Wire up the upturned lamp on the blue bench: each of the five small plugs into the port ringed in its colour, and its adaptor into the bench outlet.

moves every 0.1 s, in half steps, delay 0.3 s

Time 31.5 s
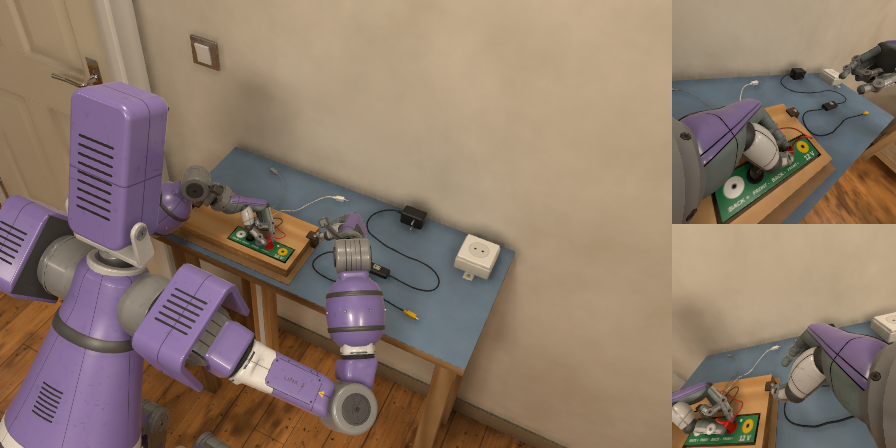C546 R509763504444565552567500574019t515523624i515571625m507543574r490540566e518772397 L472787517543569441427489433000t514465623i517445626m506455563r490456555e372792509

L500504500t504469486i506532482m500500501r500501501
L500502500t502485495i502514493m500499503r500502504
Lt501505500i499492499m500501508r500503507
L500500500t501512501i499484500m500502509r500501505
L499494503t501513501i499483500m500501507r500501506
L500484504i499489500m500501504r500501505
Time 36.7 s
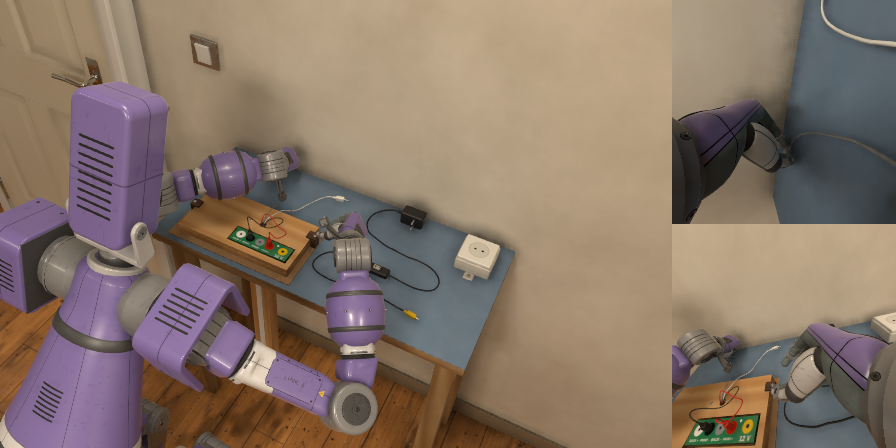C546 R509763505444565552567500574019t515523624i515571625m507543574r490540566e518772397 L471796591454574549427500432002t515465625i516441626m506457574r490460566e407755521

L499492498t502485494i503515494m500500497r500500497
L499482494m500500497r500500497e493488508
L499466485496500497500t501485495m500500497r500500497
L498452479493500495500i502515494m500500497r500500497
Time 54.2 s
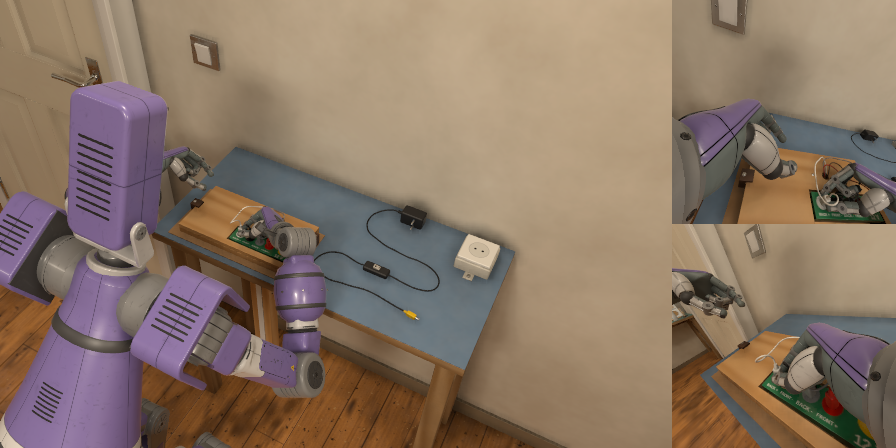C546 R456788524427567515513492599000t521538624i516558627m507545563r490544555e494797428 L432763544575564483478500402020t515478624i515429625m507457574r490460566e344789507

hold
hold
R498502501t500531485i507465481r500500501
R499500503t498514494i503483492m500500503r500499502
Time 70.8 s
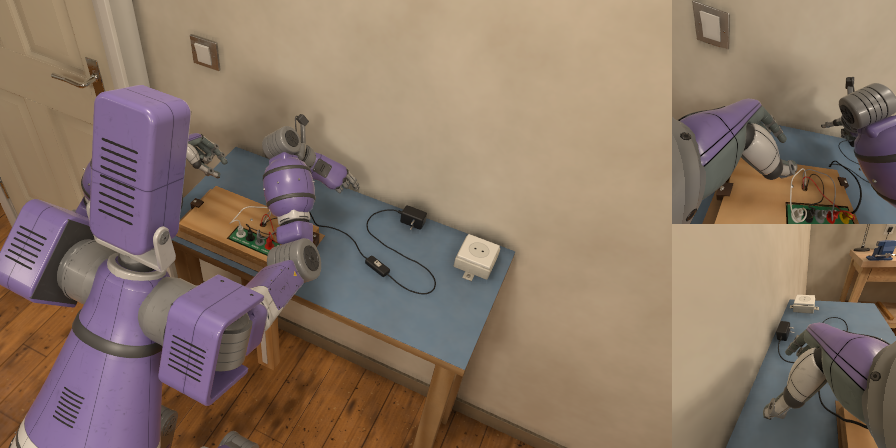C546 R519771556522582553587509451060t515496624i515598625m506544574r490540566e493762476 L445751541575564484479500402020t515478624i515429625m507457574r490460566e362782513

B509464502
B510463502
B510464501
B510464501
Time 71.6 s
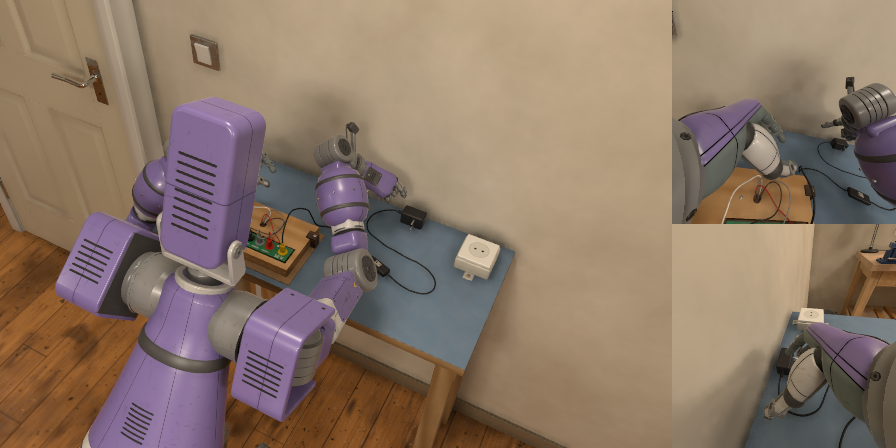C546 R549771550522582553587509452060t515496624i515598625m506544574r490540566e524762469 L476751534575564484479500402020t515478624i515429625m507457574r490460566e392782505

B506477501
B505481501
B504486501
B503490500
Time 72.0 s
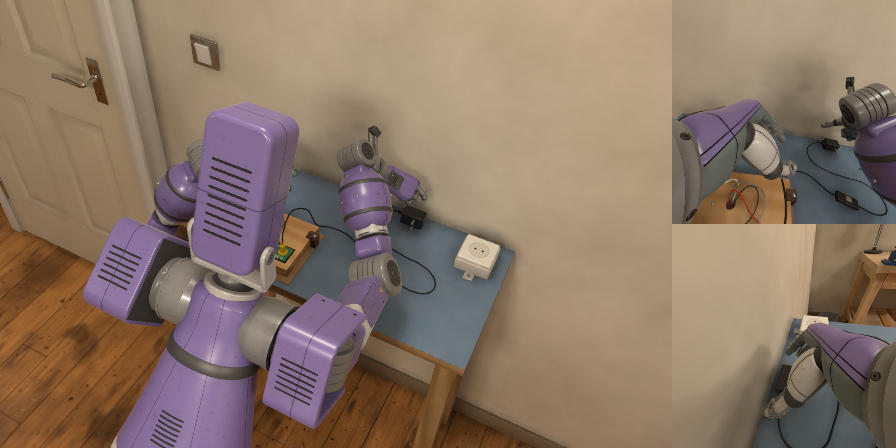C546 R561771548521582554587509452060t515496624i515598625m506544574r490540566e536762467 L487751532575564484480500402020t515478624i515429625m507457574r490460566e404782502

B502495500
hold
hold
hold
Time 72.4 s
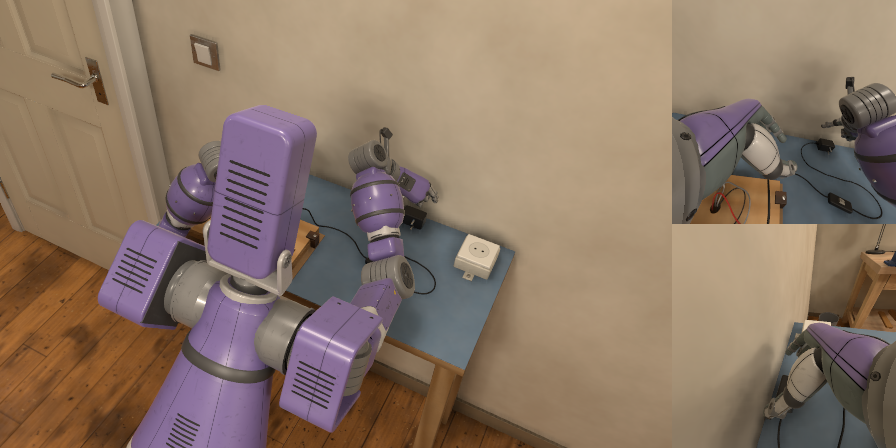C546 R565771547521582554587509452060t515496624i515598625m506544574r490540566e541762466 L492751531575564485480500402020t515478624i515429625m507457574r490460566e409782501

hold
hold
Rm501499501
Rt500498500i502502500m500500512
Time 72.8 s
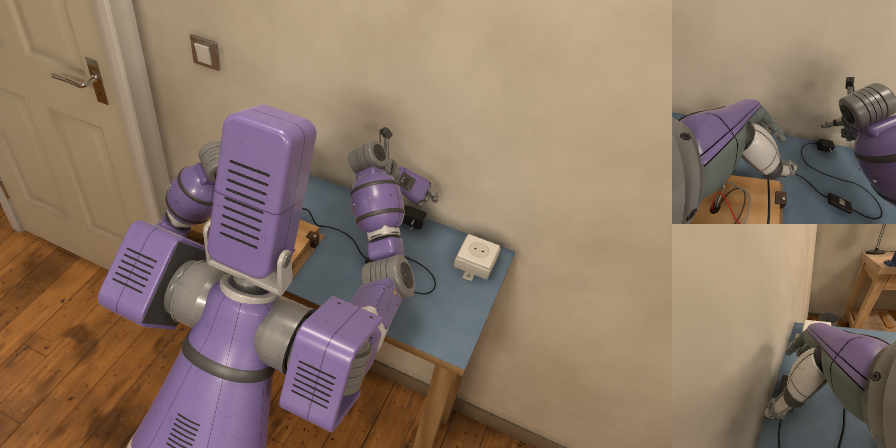C546 R565771547521582554587509452060t515496624i515598625m506544574r490540566e541762466 L492751531575564485480500402020t515478624i515429625m507457574r490460566e409782501

Rt500495500i505505500m499513534
Rt501493499i507507499m499544547
Rt501494499i506505499m501558537
Ri504503499m502547516
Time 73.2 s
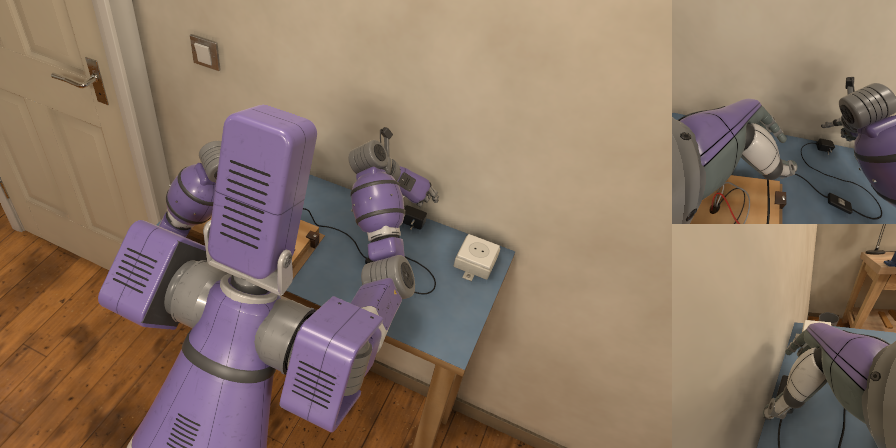C546 R565771547521582554587509452068t514492624i519602625m505549599r490540566e541762466 L492751531575564485480500402020t515478624i515429625m507457574r490460566e409782501

Rm501525502
Rm500509499
hold
hold
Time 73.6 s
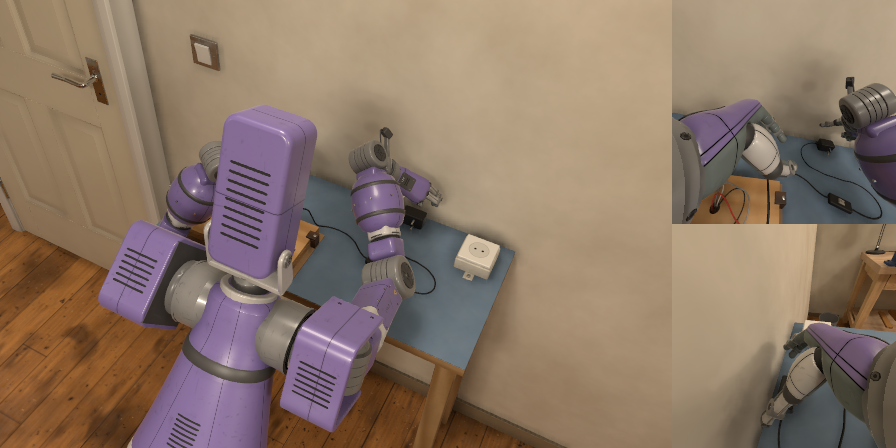C546 R565771547521582554587509452096t516488623i524606624m506604626r490540566e541762466 L492751531575564485480500402020t515478624i515429625m507457574r490460566e409782501

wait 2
R500510500t499509502i500492502m500496500
R500522500i500491502m500495500
R501538497t500508501i500492501
R503552496500502500500t500504500i500496500m500496500
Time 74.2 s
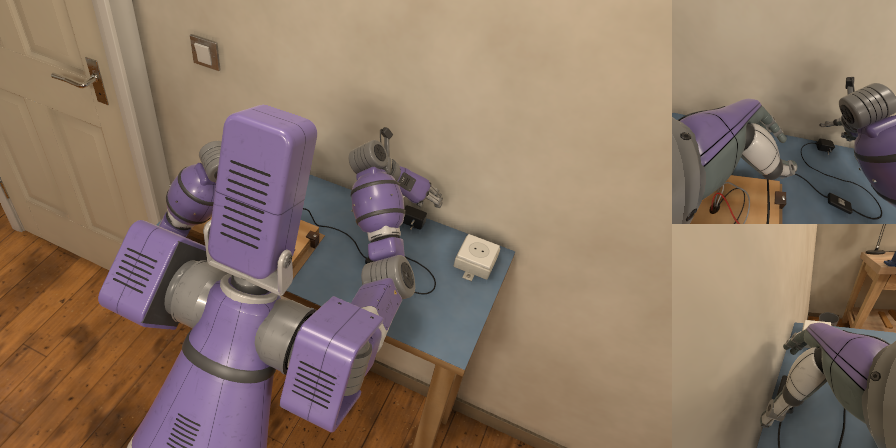C546 R565772547521582554587509452096t515489623i524604625m506606626r490540566e541762466 L492751531575564485480500402020t515478624i515429625m507457574r490460566e409782501

R503556496t500503500i500497500m500496500
R503554496t500504500i500496500m500496500
R501544497t500504500m500495500
R501532497t500504500i500497500m500496500
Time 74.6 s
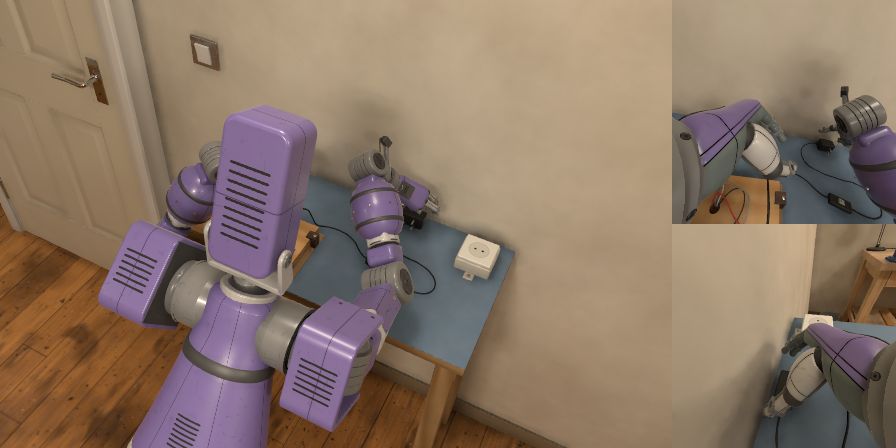C546 R565780546522582553587509451085t515498625i524595626m506600626r490540566e540768463 L492751531575564485480500402020t515478624i515429625m507457574r490460566e409782501

R500524500t500503500i500496500m500495500
R500516500t500503500m500495500
Rt500503500i500496500m500495500
R500502500t500503500i500496500m500495500
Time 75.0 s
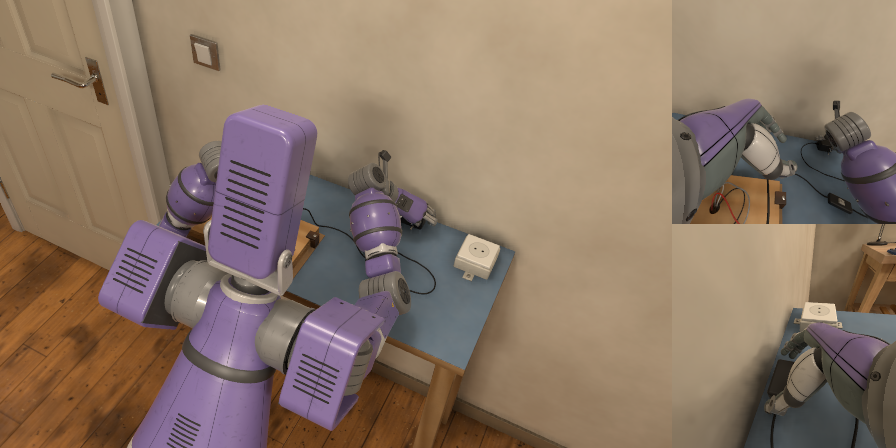C546 R566789546522582554587509451076t515502625i524591626m506595625r490540566e540772461 L492751531575564485480500402020t515478624i515429625m507457574r490460566e409782501

Rt500503500i500496500m500495500
Rt500503500i500496500m500495500
R500500500t500503500i500496500m500495500
Rt500503500i500496500m500495500
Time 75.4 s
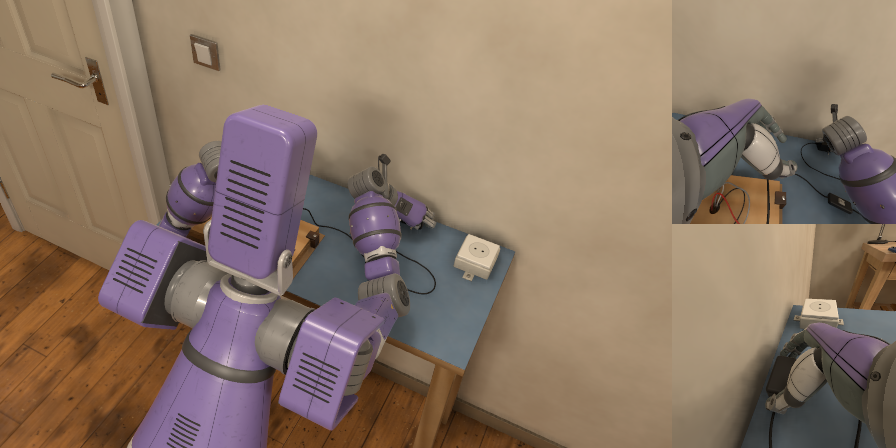C546 R566791546522582553587509451065t515506625i524586626m506588626r490540566e539772461 L492751531575564485480500402020t515478624i515429625m507457574r490460566e409782501

Rt500504500i500495500m500495500
Ri500498500m500498500
Rt501516499i499494499m500494498r500500498
Rt502527496i499489498m500489497r500500497
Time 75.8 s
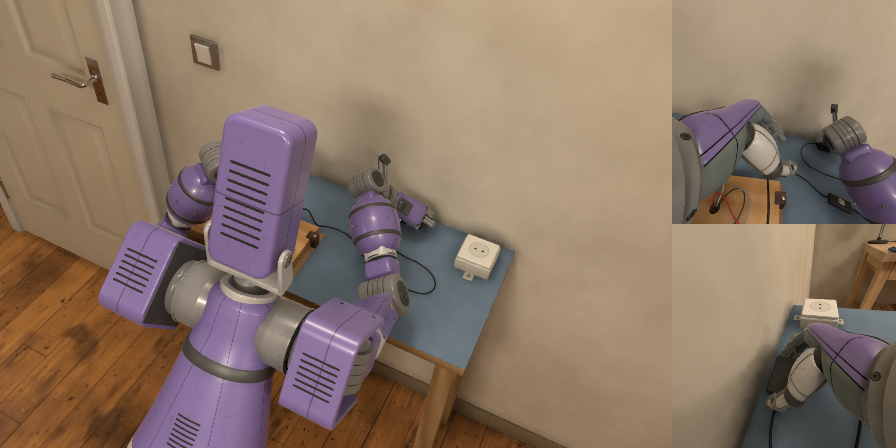C546 R566791546522582553587509451059t515508625i524582626m506583626r490540566e539772461 L492751531575564485480500402020t515478624i515429625m507457574r490460566e409782501

Rt502530495i499487498m500487497
R500498500500496500500t502530495i499484498m500484497r500500497
R501494497500492500500r500500497
R503490496500482500500
R503488496500474500500r500501497e531512477
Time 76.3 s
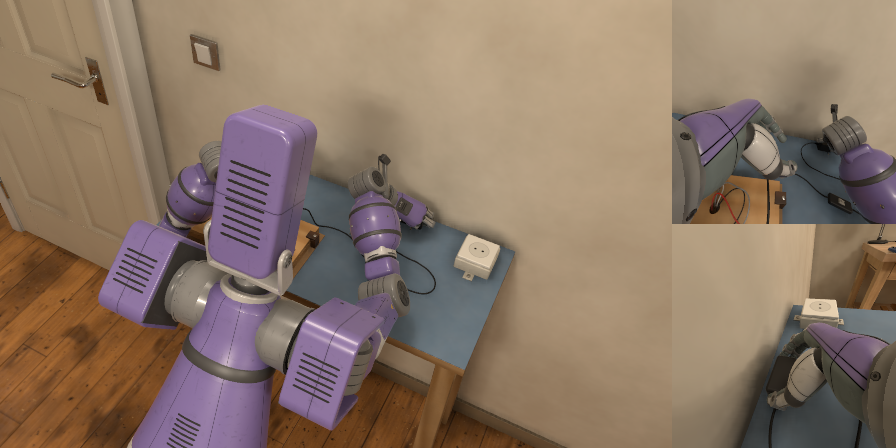C546 R566791546521582554588509453057t515510625i524581625m506582625r490540562e540772461 L492751531575564485480500402020t515478624i515429625m507457574r490460566e409782501

R504488494500468500500e539514471
R503490492500464500500e539516467
R504490491500462500500t501530494r500501497
R504490491500462500500
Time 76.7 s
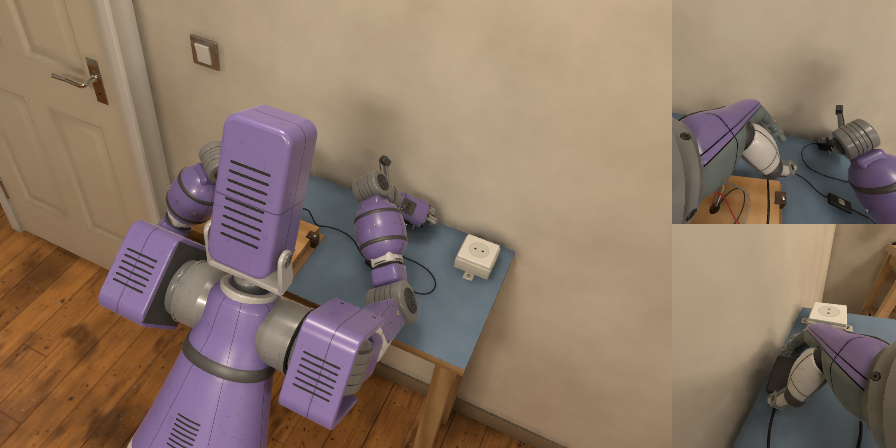C546 R566789545512582556595508469056t515510625i524581625m506582625r490541559e546775456 L492751531575564485480500402020t515478624i515429625m507457574r490460566e409782501

R504492489500462500500
R505494488500460500500
R505494488501462502500
R504496487501462502500
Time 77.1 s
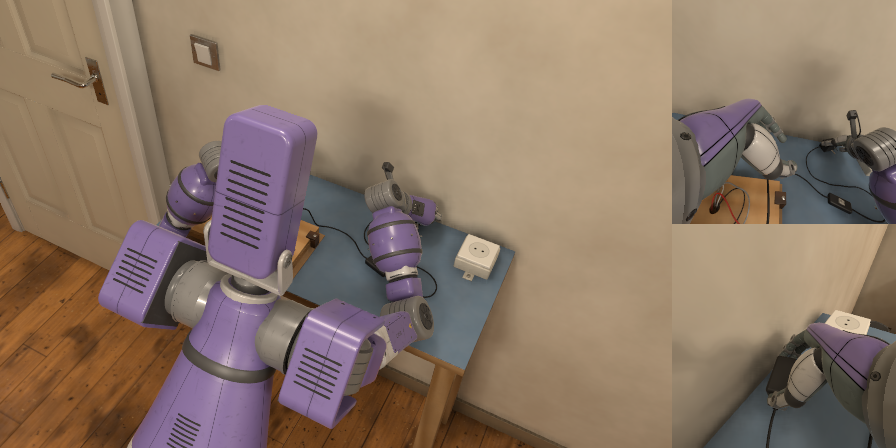C546 R566787543495582557600508497056t515510624i524581625m506582625r490542556e554778448 L492751531575564485480500402020t515478624i515429625m507457574r490460566e409782501

R504496487500462500500e536498464
R504496487500460500500
R504498487500462500500
R506498486500462500500
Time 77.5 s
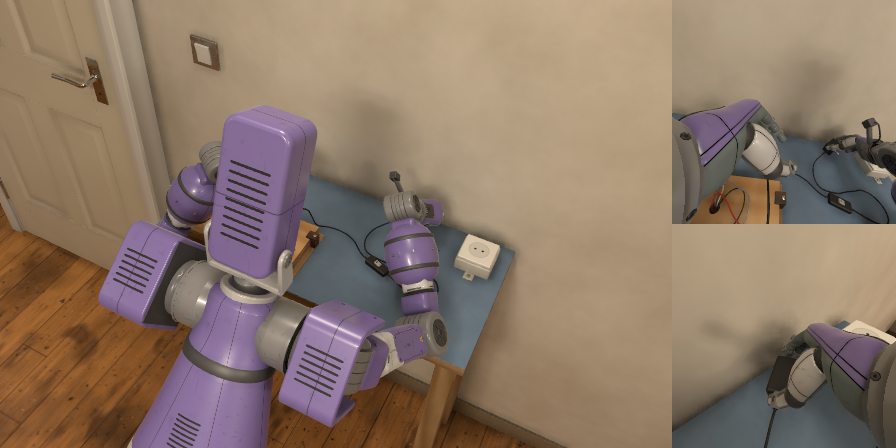C546 R566786540478582553596508526056t515510624i524581625m506582625r490542556e561779441 L492751531575564485480500402020t515478624i515429625m507457574r490460566e409782501

R504498487500462500500
R505500488500460500500
R505502488500462500500
R504502487501462502500
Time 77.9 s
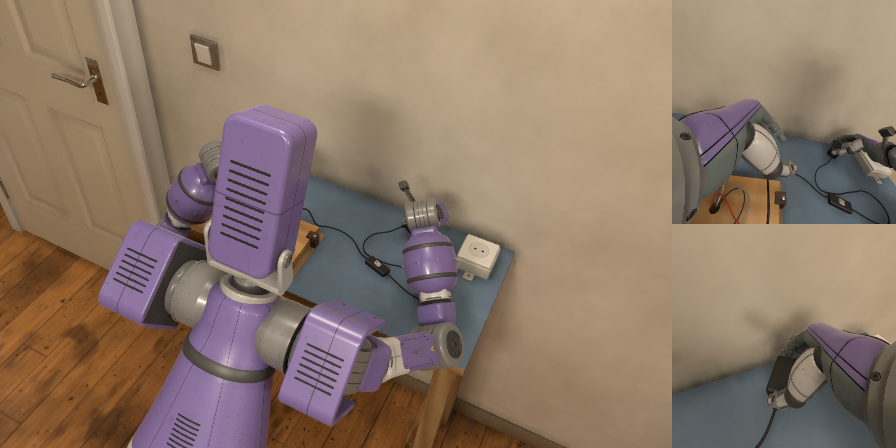C546 R566786537462582543582508556056t515510624i524581625m506582625r490542556e567778434 L492751531575564485480500402020t515478624i515429625m507457574r490460566e409782501

R503502487501462502500
R504502489500462500500
R504504489500462500500
R502506490500462500500
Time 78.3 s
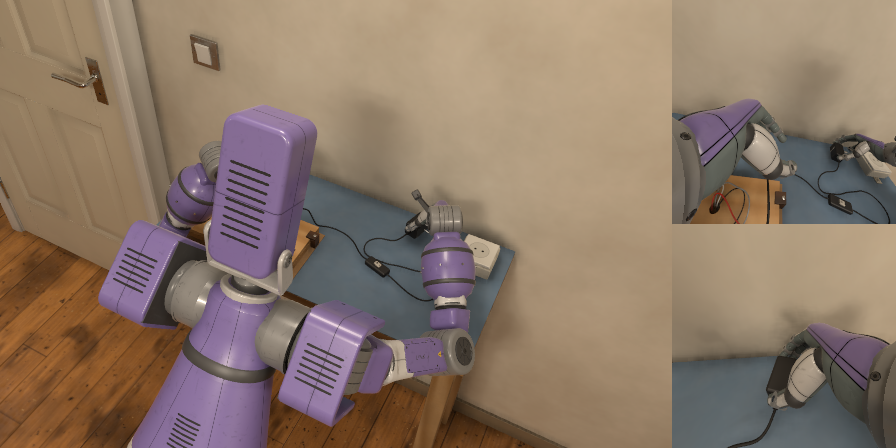C546 R567786533451582531562508578056t515510624i524581625m506582625r490542556e571776430 L492751531575564485480500402020t515478624i515429625m507457574r490460566e409782501

R503506492500460500500
R503506492500460500500
R502508495500462500500
R500508496499462498500
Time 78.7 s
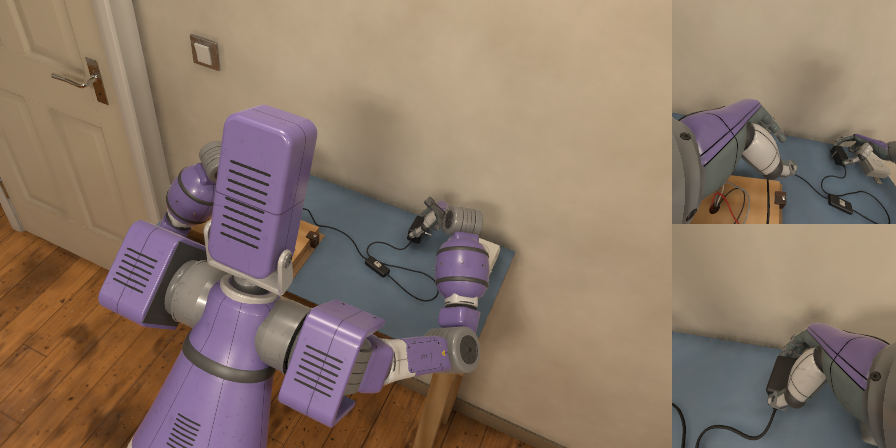C546 R567787531444581515537508592056t515510624i524581625m506582625r490542556e572773431 L492751531575564485480500402020t515478624i515429625m507457574r490460566e409782501

R500510496499462498500
R501510497500468500500
R499510498500474500500t503530495r500501499
R501510497500482500500
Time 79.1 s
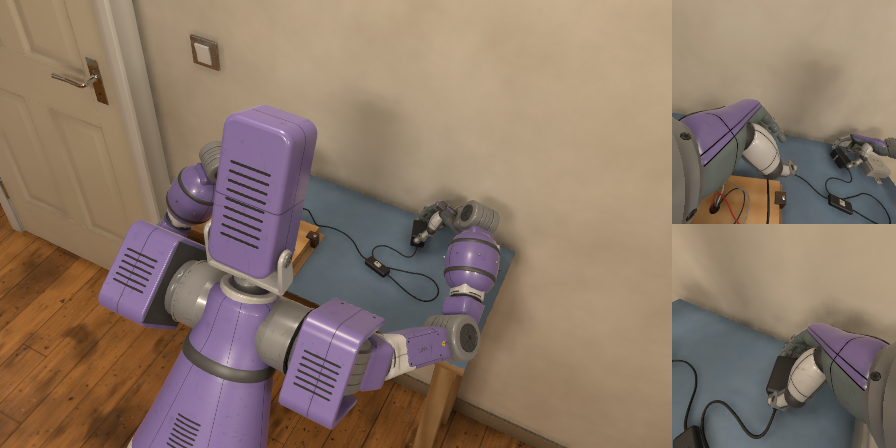C546 R567790529442582499510509599056t515510624i524581625m506582625r490542556e572769437 L492751531575564485480500402020t515478624i515429625m507457574r490460566e409782501

hold
R500502500
R500502500
hold
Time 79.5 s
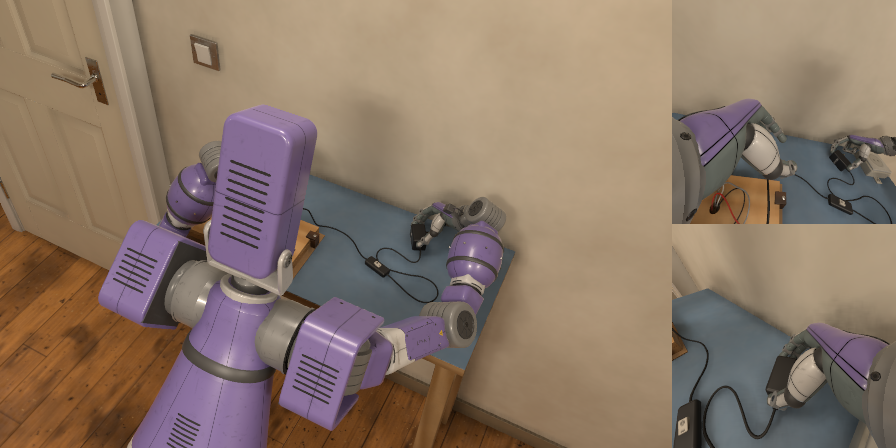C546 R567791529442581493499508600056t516510624i524581625m506582625r490543555e570766441 L492751531575564485480500402020t515478624i515429625m507457574r490460566e409782501

Rt501523497i499489499m500488498
R500500500t500508500i500496500m500496500
R500498500499498498500t500499500i500501500m500501500
R500496500497500495500t500499500i500501500m500501500
R498496501497502490500t500499500i500502500m500502500
R497494499497504481500t500498500i500502500m500502500
R496492500494506474500t500495500i500506500m500506500r500499502
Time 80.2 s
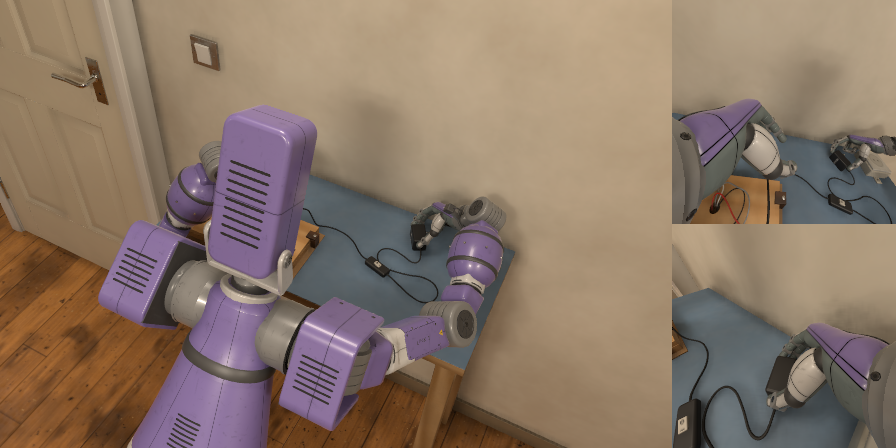C546 R567791529444583492499509600060t515507624i524582625m506584626r490543555e570766441 L492751531575564485480500402020t515478624i515429625m507457574r490460566e409782501

R496492500494508470500t500491500i500510500m500510500r500499505
R494490501494508465500t500490500i500512500m500512500r500499505
R494492501491508464500m500508500r500499505
R494494501491508464500t500497500r500499505
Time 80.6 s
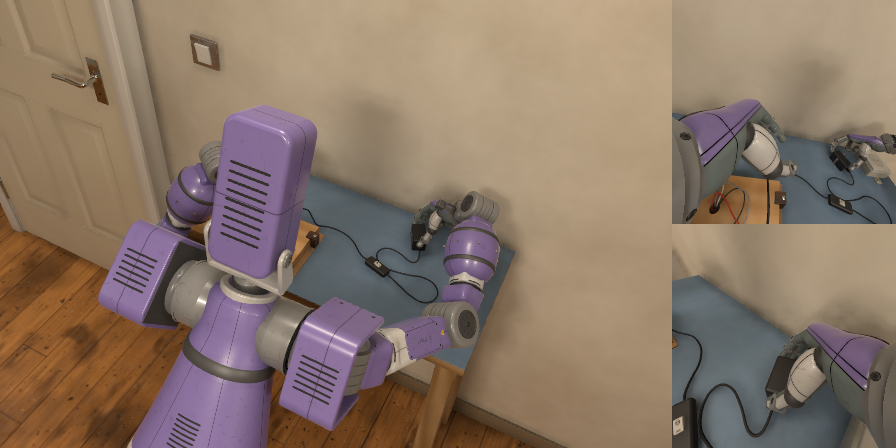C546 R567790529457590491504512599068t515504625i524587625m506588626r490543556e572765440 L492751531575564485480500402020t515478624i515429625m507457574r490460566e409782501

R494496501493508463500r500499505
R494496501493506463500
R492496502491506464500e497480517
R492498502491508464500
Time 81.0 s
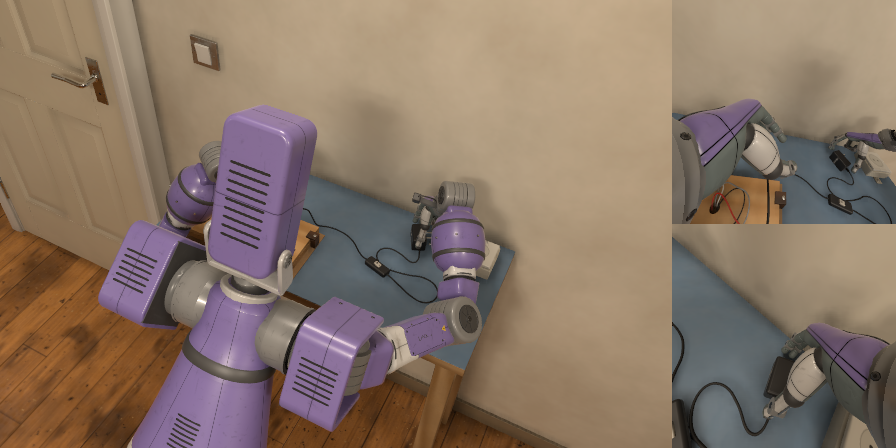C546 R567789529482597487514516598087t515495624i524597625m507598626r490541563e572763441 L492751531575564485480500402020t515478624i515429625m507457574r490460566e409782501

R495500503493508463500t500501500
R492500502493508463500
R492502502490508462500
R492502502491508464500
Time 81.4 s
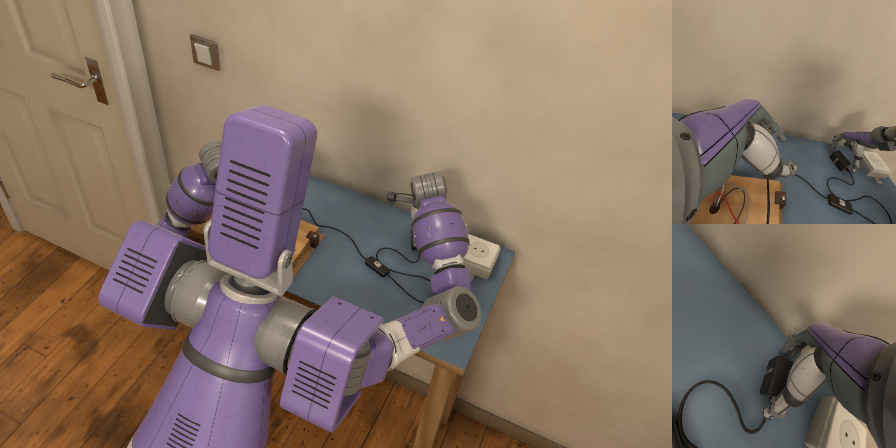C546 R566788529508598481524516596087t515495624i524597625m507598626r490541566e571759445 L492751531575564485480500402020t515478624i515429625m507457574r490460566e409782501

R494504501493508463500
R494506501493506463500
R496506502493506468500
R496506502493506472500
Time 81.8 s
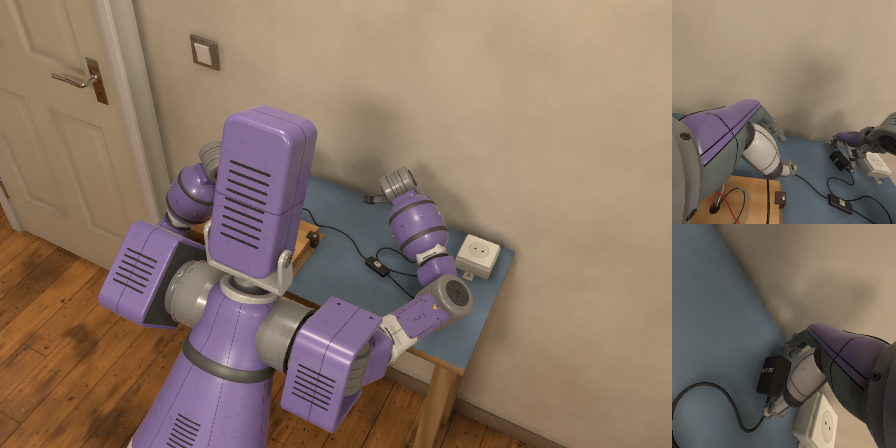C546 R566788529537589473536513592086t515496625i524597625m507598626r490541566e566758451 L492751531575564485480500402020t515478624i515429625m507457574r490460566e409782501

R496504502495504480500
R498502501497504486500
R500500500498502492500
hold
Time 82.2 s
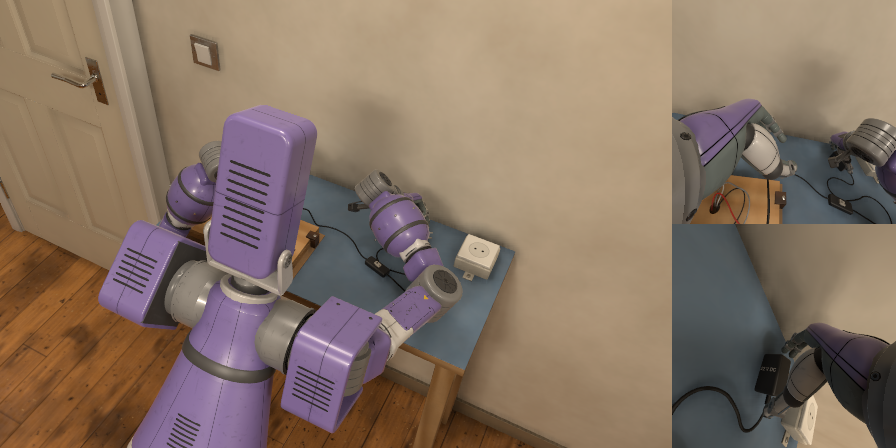C546 R566789529553578467542509590086t515496625i524597625m507598626r490541566e562757455 L492751531575564485480500402020t515478624i515429625m507457574r490460566e409782501

hold
hold
R500502500501496502500t500504500i500495500m500496500
R499502498501490502500
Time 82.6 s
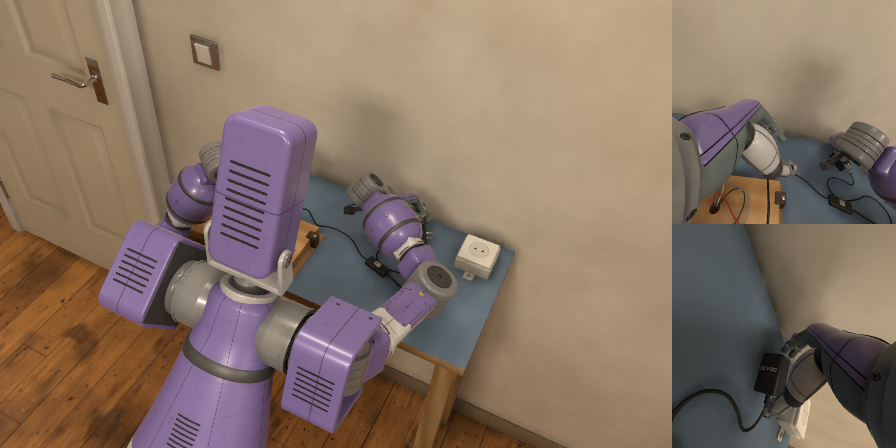C546 R566789529555576466544509590086t515496625i524597625m507598626r490541566e561757456 L492751531575564485480500402020t515478624i515429625m507457574r490460566e409782501

R498502496500482500500t500504500i500495500m500496500
R498502496500474500500t500504500i500495500m500496500
R498504496500470500500t500504500i500495500m500495500
R498504496500470500500t500504500i500495500e529498469
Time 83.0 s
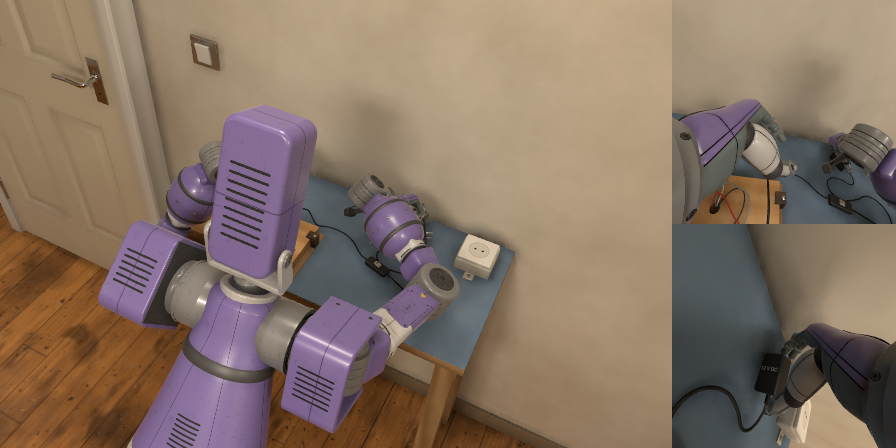C546 R565789529558576472534508594076t515501625i524591625m506593626r490541566e563758454 L492751531575564485480500402020t515478624i515429625m507457574r490460566e409782501

R498506496501472502500t500504500i500495500m500495500
R499506498501478502500t500504500i500495500m500495500
R499508498500486500500t500504500i500495500m500495500
R502504499500492500500t500504500i500501500m500495500
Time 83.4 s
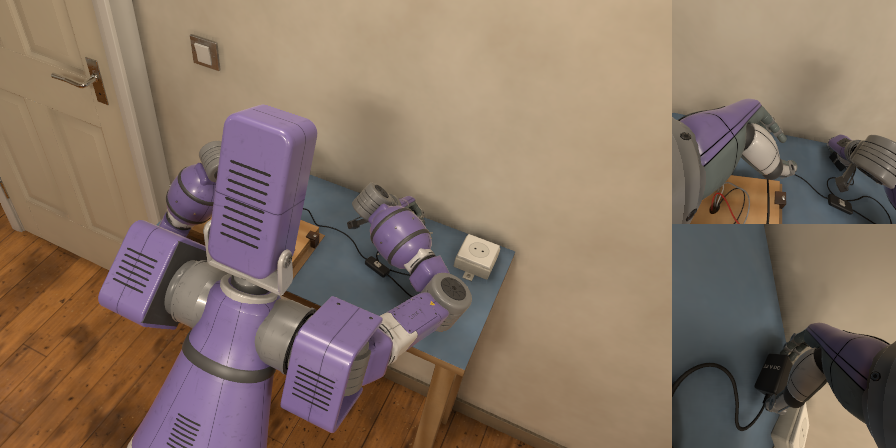C546 R565790528563577486513508599065t515506625i524585625m506588626r490541566e569758448 L492751531575564485480500402020t515478624i515429625m507457574r490460566e409782501

Rt500499500i500502500m500495500
R500502500m500495500
Rt500508500i499495500m500496499
Rt501527497i499486499m500490497r500500498
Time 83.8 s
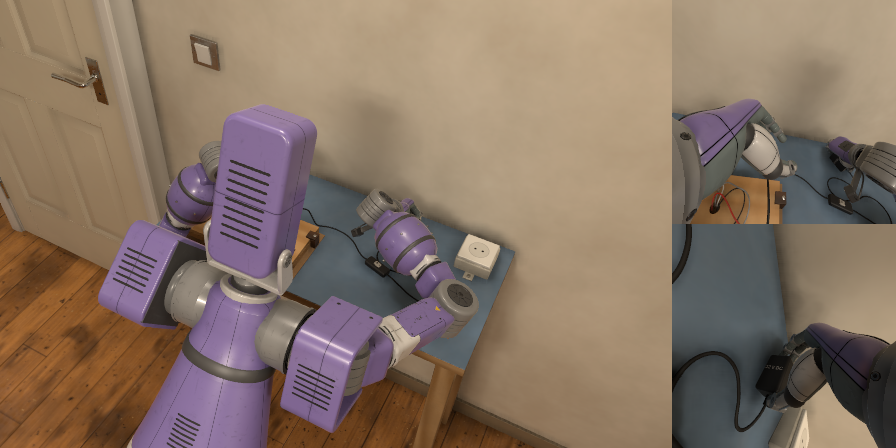C546 R566791528563576489508508599062t515507625i524585625m506583626r490541566e571759445 L492751531575564485480500402020t515478624i515429625m507457574r490460566e409782501

R500498500t503543491i498479497m499483495r500500497
R500492500t504544488i499480496m499480494
R502482499501500502500t504544488i498477496m499478494r500500497
R505466497501502506500r500500497
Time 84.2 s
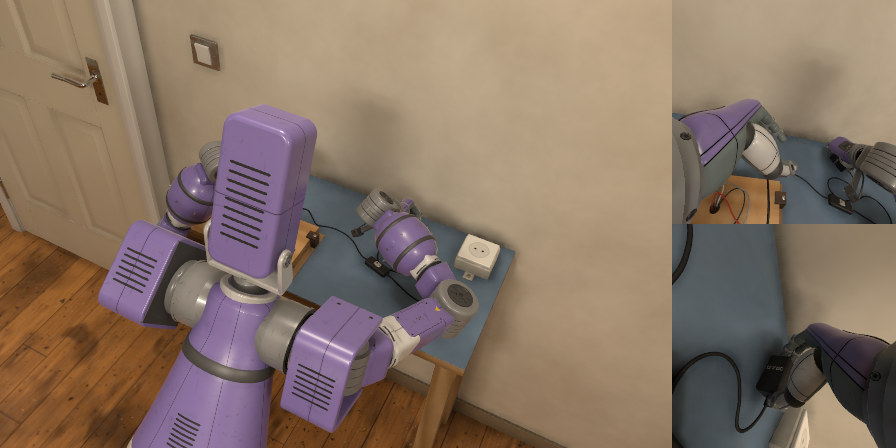C546 R565791528563577489508508599056t515510625i523581625m506581625r490541563e571759445 L492751531575564485480500402020t515478624i515429625m507457574r490460566e409782501

R511452495502504513500
R517446494505506520500r500501497
R522448491507506528500
R526452489510506533500
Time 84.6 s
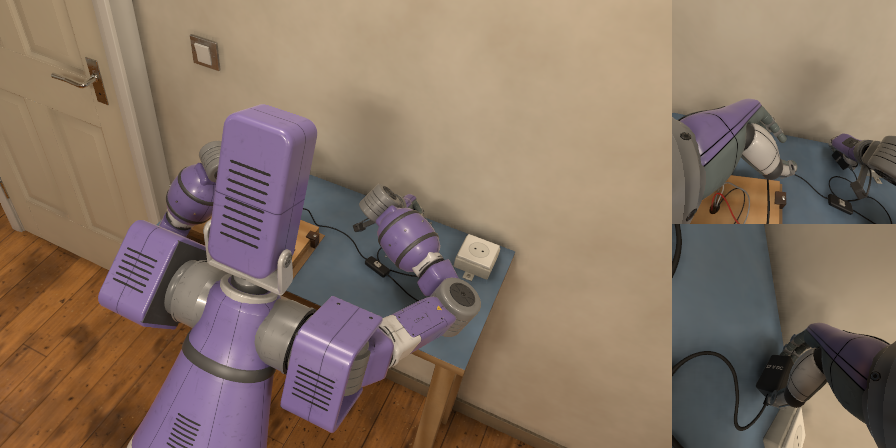C546 R567783528558581489509507599056t516511625i523582625m506581625r490541560e572756445 L492751531575564485480500402020t515478624i515429625m507457574r490460566e409782501

R529458487511508535500r500501498
R533466486509508536500e525488469
R537472486509508536500
R541474484509510536500
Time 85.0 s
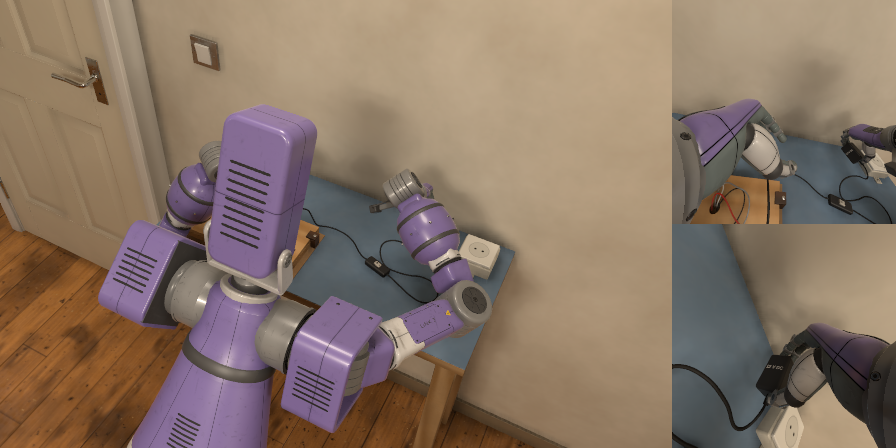C546 R571774526538592492513503599056t516511625i523582625m506581625r490542558e577753440 L492751531575564485480500402020t515478624i515429625m507457574r490460566e409782501

R540478482510508538500
R542486481509508536500
R544490480509508536500t502543488r500501499
R544492480511508535500
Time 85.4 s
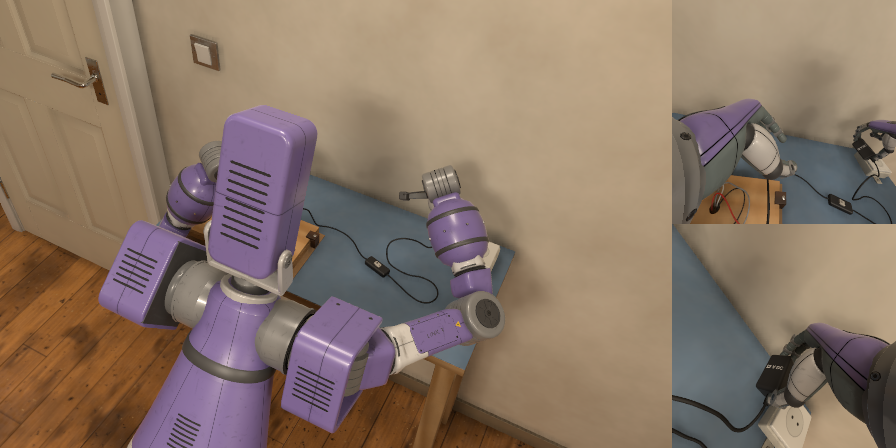C546 R579769522507600498519500598056t516511625i523582625m506581625r490543557e581752433 L492751531575564485480500402020t515478624i515429625m507457574r490460566e409782501

R544496480509510536500
R544498480509510536500
R542502481509508536500
R542504481509508536500
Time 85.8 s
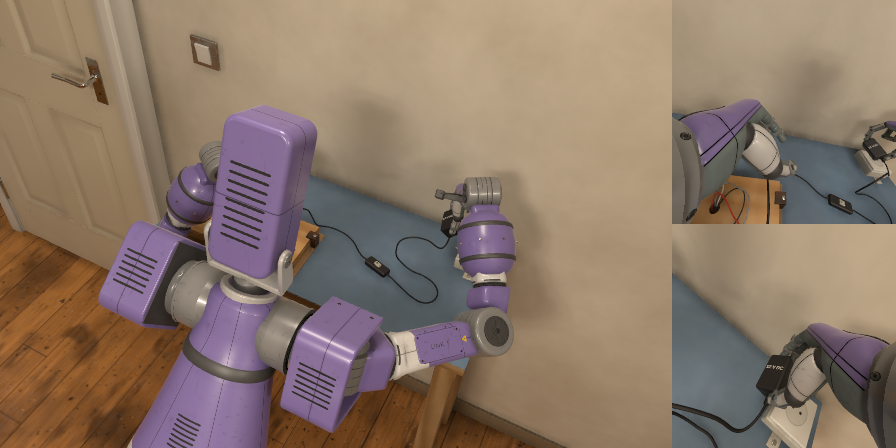C546 R587767518483598505525499597056t515511625i523582625m506582625r490544556e584754426 L492751531575564485480500402020t515478624i515429625m507457574r490460566e409782501

R540508482511508535500
R536510482511508535500
R536512482510508538500
R533514486509508536500
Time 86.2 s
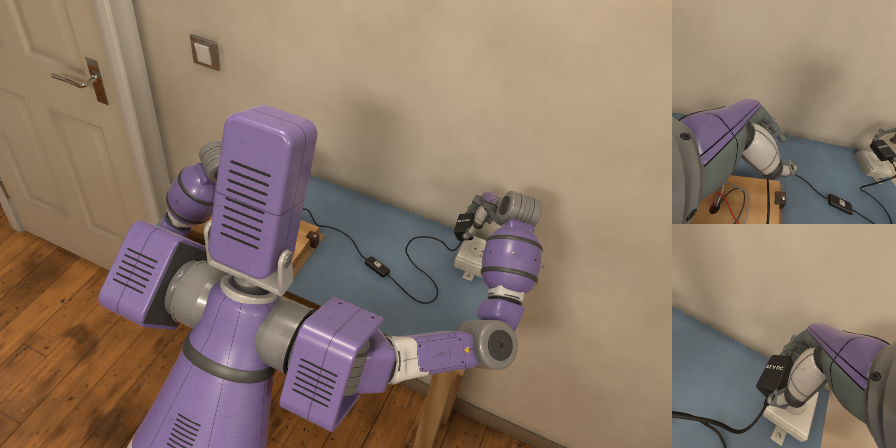C546 R596768514455588515532500595056t515511625i523582625m506582625r490544556e585756421 L492751531575564485480500402020t515478624i515429625m507457574r490460566e409782501

R528516488508508534500
R523518488508508529500
R520518490505506524500
R514516493504504516500
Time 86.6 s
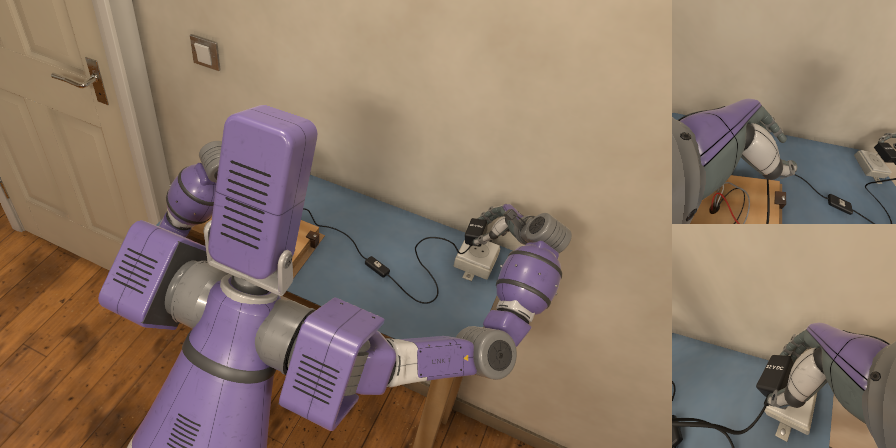C546 R601770511436574523536502593056t515511625i523582625m506582625r490544556e584759420 L492751531575564485480500402020t515478624i515429625m507457574r490460566e409782501

R509514495502502508500
hold
hold
R500500500500500500500
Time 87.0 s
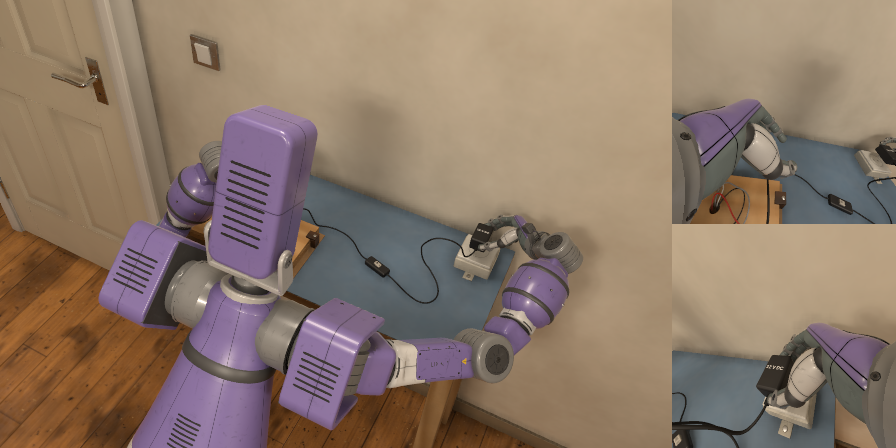C546 R605774510428564528539504592056t515511625i523582625m506582625r490544556e583761420 L492751531575564485480500402020t515478624i515429625m507457574r490460566e409782501

hold
hold
R500504500498498501500
R498510501496496502500
R498512501
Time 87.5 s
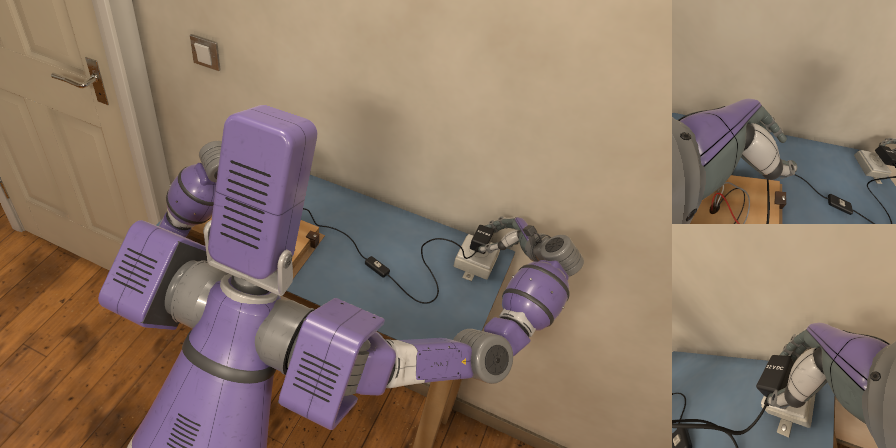C546 R605774510428563528539504592056t515511625i523582625m506582625r490544556e583761420 L492751531575564485480500402020t515478624i515429625m507457574r490460566e409782501

R500512500
R502512499
R500512500
R498514501
